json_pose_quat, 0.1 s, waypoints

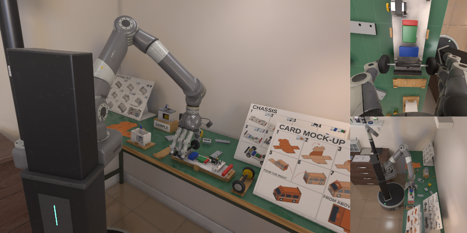R 281 -374 75, -1 0 -100, -90 43 1, 130, tips 0 -79 176, 30 95 176, 0 74 178, -30 95 176. Base. Camera -641 -450 539, 93 15 -33, 19 -98 7
{"arm": {"position": [0.281, -0.374, 0.075], "rotation": [0.005, 0.534, -0.846, -0.005], "gripper": 0.130, "thumb": [0.000, -0.079, 0.176], "index": [0.030, 0.095, 0.176], "middle": [0.000, 0.074, 0.178], "ring": [-0.030, 0.095, 0.176]}, "base": [0.000, 0.000, 0.000]}

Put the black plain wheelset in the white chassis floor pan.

{"arm": {"position": [0.280, -0.373, 0.057], "rotation": [0.003, 0.533, -0.846, 0.001], "gripper": 0.116, "thumb": [0.000, -0.060, 0.179], "middle": [0.000, 0.045, 0.180]}, "base": [0.000, 0.000, -0.001]}
